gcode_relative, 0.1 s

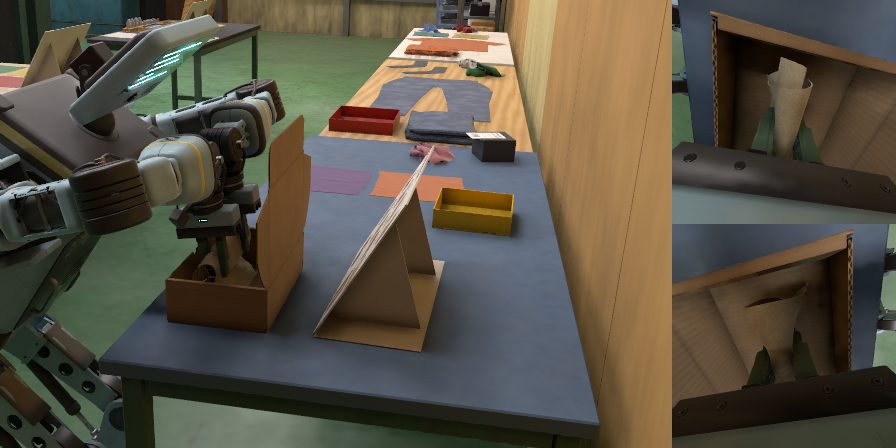R 412 -104 75, 16 -1 -99, -99 2 -16, 20. L 417 27 74, 16 0 -99, 99 -3 16, 20. Base. Camera 813 -1401 662, -13 93 -34, 99 15 3

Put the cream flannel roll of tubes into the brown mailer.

T1 G91 G1 X-2.9 Y-0.3 Z-3.4 A0.0 B1.2 C0.0 S9.9
T2 G91 G1 X-2.8 Y0.3 Z-3.3 A-0.1 B1.0 C-0.1 S10.4
